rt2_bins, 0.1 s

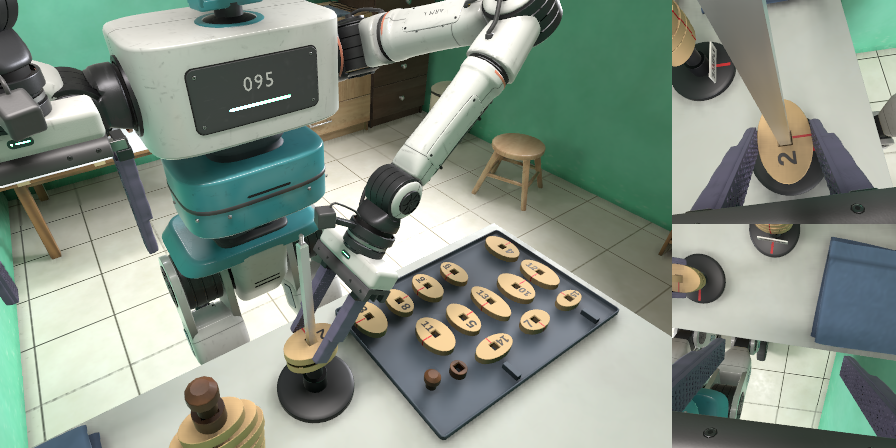R 300 -290 357, 0 0 -100, 0 -100 0, 128. L 358 -55 123, 0 -56 -83, -100 0 0, 57. Base. Camera 750 -251 672, -68 42 -60, 54 84 -2

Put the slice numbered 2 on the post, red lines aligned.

0 128 128 128 128 128 128 0 128 128 127 128 128 128 112 128 128 128
